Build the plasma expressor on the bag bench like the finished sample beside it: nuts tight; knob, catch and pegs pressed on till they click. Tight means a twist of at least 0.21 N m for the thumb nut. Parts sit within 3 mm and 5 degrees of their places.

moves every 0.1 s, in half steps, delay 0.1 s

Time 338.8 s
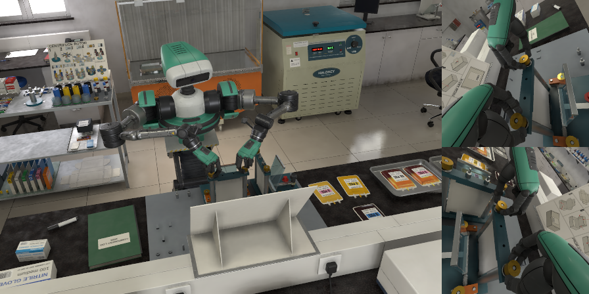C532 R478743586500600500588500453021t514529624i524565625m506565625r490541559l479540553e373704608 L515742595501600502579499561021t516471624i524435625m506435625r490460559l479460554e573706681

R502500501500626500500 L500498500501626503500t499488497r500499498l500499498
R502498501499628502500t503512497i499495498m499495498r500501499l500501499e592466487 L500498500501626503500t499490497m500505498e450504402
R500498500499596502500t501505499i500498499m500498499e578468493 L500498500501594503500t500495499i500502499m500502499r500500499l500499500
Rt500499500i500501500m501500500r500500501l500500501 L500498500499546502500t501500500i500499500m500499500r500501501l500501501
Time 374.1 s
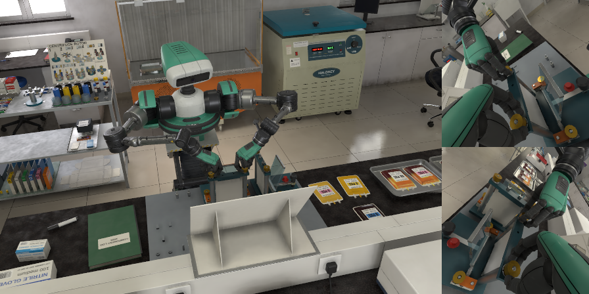C532 R478743586500600500599500511020t515529624i524563625m506563625r490543556l478542551e377710607 L515743595499600502594500533017t518470624i525439625m506437625r490458556l478458551e571703675

R499500502502560501500t503526491i498487496 Lm500513494
R497498501500578500500
R498498499500576500500t507525491i497489496m500485493
R497500496500568500500t511525491m499483492e494468503
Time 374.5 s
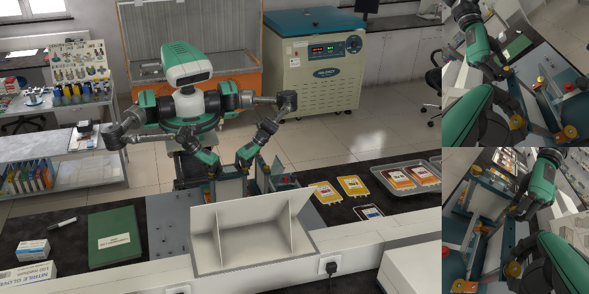C532 R479743586499600501598501480019t509529623i525561625m506565626r490543556l478542551e374707608 L515743595499600502595500533017t517470624i524439625m505437625r490457556l478458551e571703675

R497500496500562500500 Le500496500
R497500494500558500500
R497498494500556500500t512525491
R497498494499542502500
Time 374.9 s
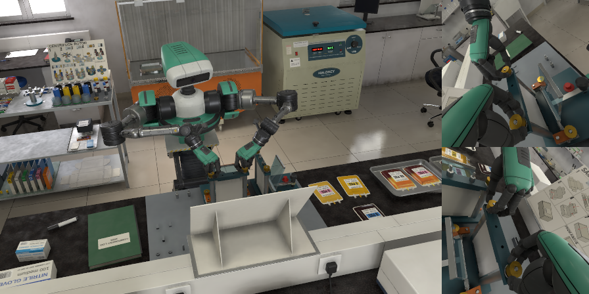C532 R479743587500600501581500441018t509530623i524560625m505565626r490543556l478542551e374702608 L515743595499600501595500533017t517470624i525439625m505436625r490457556l478458551e571702675

Rt515525491
R496500495499508502500
Rt516525491m500481491
hold
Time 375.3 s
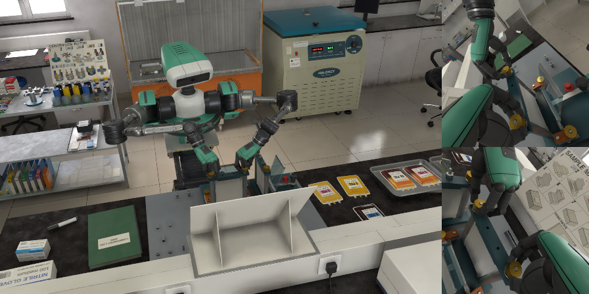C532 R479743586500600501570500428018t508530623i524560624m505566626r490543556l478542551e376700607 L515743595499600502595500533017t517470624i525439625m505436625r490457556l478458551e571702675

Rt512517495i498493498m500487495 Lt494483494i498507498m501509496
Rt503504499i500498499m499497499 Lt498496499i500502499m500502499
Rt500499500i500501500m499501500 Lt500501500i500499500m500499500
Rt500499500i500502500m499501500 Lt499501500i500499500m500499500
Rt501498500i499502500m500502500 Lt498502500i500498500m500498500
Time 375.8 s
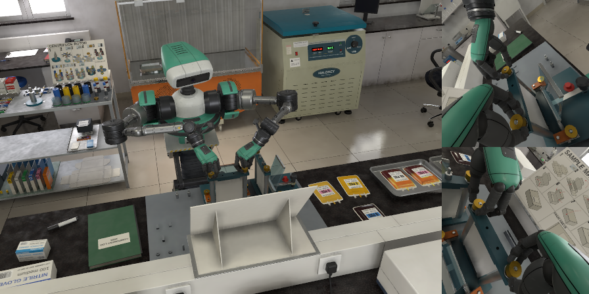C532 R479743586500600500569500428021t507529623i525562625m505567626r490543556l478542551e376700607 L515742595499600501595500532020t520472625i525438625m505435625r490457556l478458551e571702674

Rt501498500i499502500m500502500 Lt498502500i500498500m500497500
R496500498t502494501i499506500m500505500r500499502l500499501 L501498498t497506500i500492500m500493500r500501502l500501501
Rt504495501i499507500m500503499r500498506l501498505 Lt496506499i499492500m501495500r500504504l501503503
Rt505496501i499507500m501502499r500499504l500499503 Lt497504499i499494500r500501505l501502505
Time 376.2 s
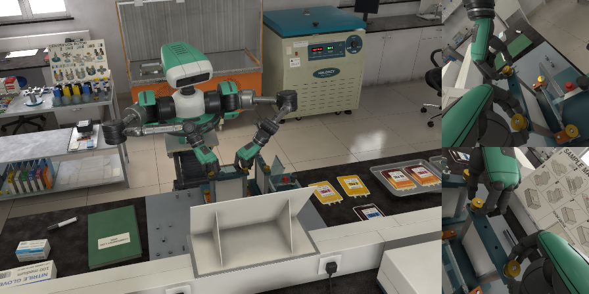C532 R478743586500600500569500427030t509525624i524567625m505571626r490542557l478542552e376700607 L515742594499600501595500532030t517476625i525432625m505430625r490457557l478459551e571702674

Rt505499500i500503500r500499503l501498505 Lt499501500i499498500r500501503
Rr500499505l501499504 Lt500499500r500500506l500500502
Rt502500500i500499500 Ll500499503
Rr500500504 Lr500501504l500500503
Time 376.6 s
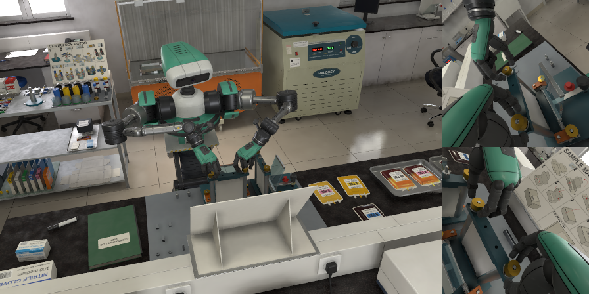C532 R478743586500600500569501427034t514523624i524572625m506572625r490540563l479539558e376700607 L515742594499600501595500532035t515478624i524428625m506429625r490459563l479461556e571702674

R500498500l500500501 Lr500500502
hold
Rr500500501 Ll501500501
hold
R500500500
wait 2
R500478500 L500478500
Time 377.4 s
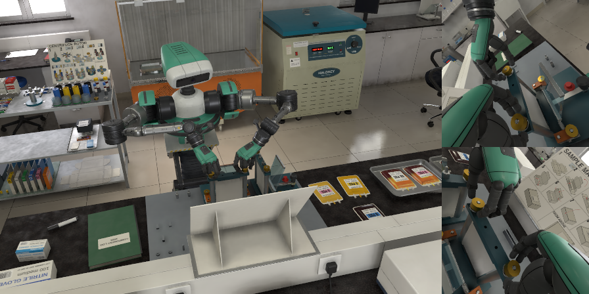C532 R478743586500600500569501427034t515522624i523571625m506572625r490540566l478539559e376700607 L515742594499600501595500532034t515478624i524428625m506429625r490460566l479461559e571702674

R499456502t500502500i500498500m500498500 L504454502
R485448512500492500500t500504500i500496500m500496500 L517438511500494500500
R468464526500482500500t500502500i501500500m500499500 L537440524500484500500
R448492543500472500500t501510498i500496499m500495498r500500498l501500499e433506521 L566444539498474499500e520492565
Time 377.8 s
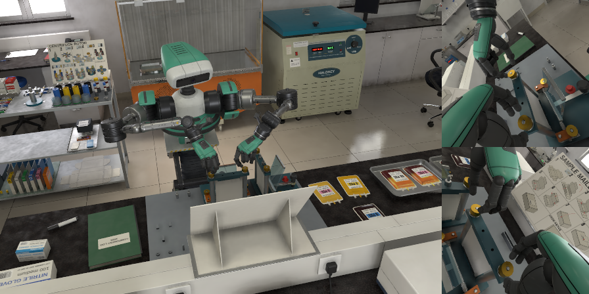C532 R477736587500600500571501430029t515525624i523569625m506569625r490540566l478539559e375698608 L517734596499600501594500535034t515478624i524428625m506429625r490460566l479461559e571701675

R436522554501464498500t500501500i500501500m500499500r500501500l501500500e419516530 L590450553500466500500e525500585
R429556562501456498500t501510498i499495499m500495499r500500499l500500499 L605458562500462500500e520510596
R429582562500450500500t500496501i500500501m500501501r500500501l500500501 L608466565501464498500e515518593
R432600562500448500500t500503500i500499500m500498500 L598474558501470498500
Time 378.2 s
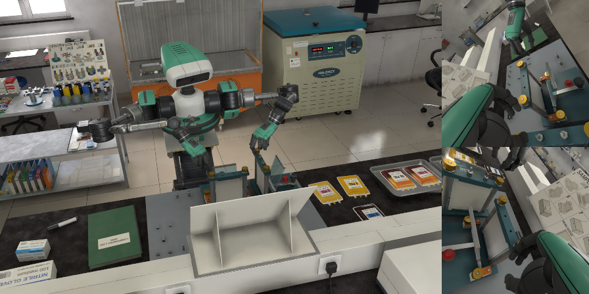C532 R464742598501600500587500450020t516532623i523567624m506566624r490540565l479539559e360701614 L535725606499600500583501555034t515478624i524428625m506429625r490460566l479461559e575701691

R438606558500448500500t499494501i501501501m500502501 L583478548501478498500
R445610553502454501500 L563486535501486498500
R452606545502460501500 L546488524501490498500
R464596535502470501500 L525494513
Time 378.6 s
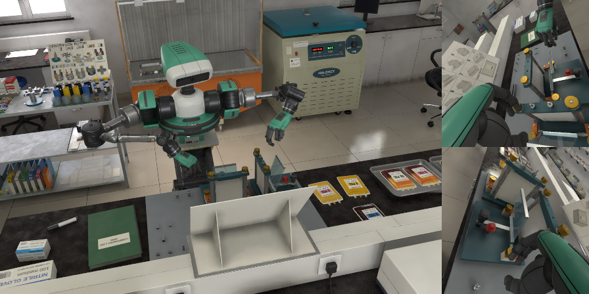C532 R452763609501600500598500482025t515527624i524567625m506567625r490540566l479539560e346712623 L550721615500600500575500567034t515478624i524428625m506429625r490460566l479461559e576704704

R475582523500478500500
R487562511500488500500 L500500500
R493546505500494500500
R499524502
